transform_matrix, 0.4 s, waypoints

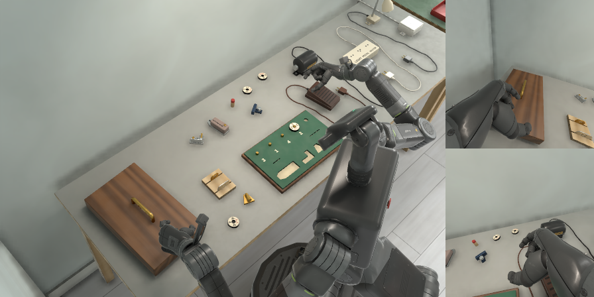R 312 -542 135, 54 47 -70, 66 -76 0, 39, tips 15 10 125, 14 84 125, 6 44 74, -10 40 66, -21 39 59. L 476 259 182, 15 -69 -70, -98 -21 -1, 38, tips 15 -10 124, 15 -83 125, 7 -44 74, -10 -40 66, -21 -39 60. Base. Camera 128 806 1406, 23 -56 -80, -91 -41 3
right matrix: 0.532 0.655 0.537 0.312 0.461 -0.755 0.465 -0.542 0.710 0.000 -0.704 0.135; gripper: 0.039; thumb: 0.015 0.010 0.125; index: 0.014 0.084 0.125; middle: 0.006 0.044 0.074; ring: -0.010 0.040 0.066; little: -0.021 0.039 0.059
left matrix: 0.142 -0.978 0.151 0.476 -0.689 -0.207 -0.695 0.259 0.711 -0.006 -0.703 0.182; gripper: 0.038; thumb: 0.015 -0.010 0.124; index: 0.015 -0.083 0.125; middle: 0.007 -0.044 0.074; ring: -0.010 -0.040 0.066; little: -0.021 -0.039 0.060
base: 0.000 0.000 0.000

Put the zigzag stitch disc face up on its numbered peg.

right matrix: 0.531 0.656 0.536 0.312 0.462 -0.755 0.466 -0.542 0.710 0.000 -0.704 0.135; middle: 0.006 0.044 0.073; ring: -0.010 0.040 0.065
left matrix: 0.142 -0.978 0.152 0.476 -0.690 -0.208 -0.694 0.259 0.710 -0.006 -0.704 0.182; thumb: 0.014 -0.010 0.124; index: 0.014 -0.084 0.125; middle: 0.006 -0.044 0.075; ring: -0.009 -0.040 0.066; little: -0.021 -0.039 0.061
base: -0.040 -0.100 0.001
